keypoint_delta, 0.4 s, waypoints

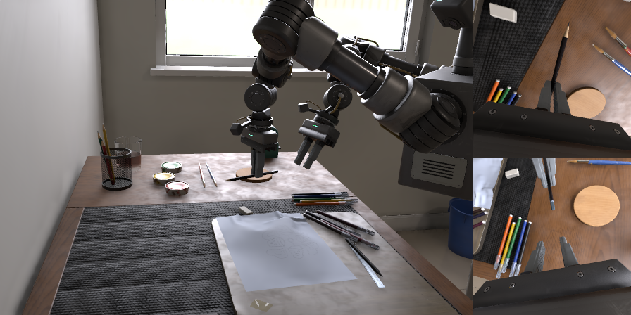R 204 400 1223, -45 85 -29, -53 1 85, 30. L 70 412 1160, 0 100 -1, -50 1 87, 7. Camera 469, 1 31 95, 100 -4 0

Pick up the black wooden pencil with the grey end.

R499500499501501500501501500 L501541507501499498497499507
